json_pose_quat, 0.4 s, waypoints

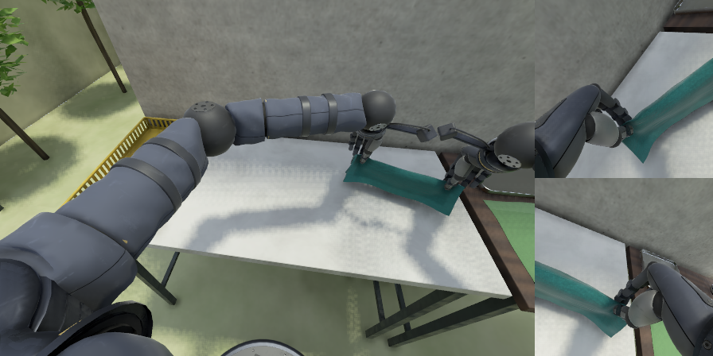R 642 -257 107, 1 0 -100, 98 -21 1, 3, tips 15 34 125, 21 51 126, 8 52 126, -13 47 122, -28 49 109. L 661 -51 105, 1 0 -100, -98 17 -1, 3, tips 14 -37 125, 19 -56 126, 5 -55 126, -12 -48 122, -28 -49 110. Base. Camera 124 29 530, 63 25 -74, 36 -93 0
{"right": {"position": [0.642, -0.257, 0.107], "rotation": [0.004, 0.779, 0.627, 0.003], "gripper": 0.003, "thumb": [0.015, 0.034, 0.125], "index": [0.021, 0.051, 0.126], "middle": [0.008, 0.052, 0.126], "ring": [-0.013, 0.047, 0.122], "little": [-0.028, 0.049, 0.109]}, "left": {"position": [0.661, -0.051, 0.105], "rotation": [0.007, -0.643, 0.766, -0.003], "gripper": 0.003, "thumb": [0.014, -0.037, 0.125], "index": [0.019, -0.056, 0.126], "middle": [0.005, -0.055, 0.126], "ring": [-0.012, -0.048, 0.122], "little": [-0.028, -0.049, 0.110]}, "base": [0.000, 0.000, 0.000]}

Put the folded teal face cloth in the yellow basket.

{"right": {"position": [0.587, -0.277, 0.173], "rotation": [-0.001, 0.771, 0.637, 0.000], "gripper": 0.000, "thumb": [0.020, 0.072, 0.105], "index": [0.019, 0.029, 0.114], "middle": [0.005, 0.040, 0.120]}, "left": {"position": [0.607, -0.071, 0.172], "rotation": [0.001, -0.627, 0.779, 0.000], "gripper": 0.000, "thumb": [0.020, -0.075, 0.105], "index": [0.020, -0.033, 0.116], "middle": [0.005, -0.043, 0.120], "ring": [-0.012, -0.047, 0.121], "little": [-0.027, -0.050, 0.110]}}
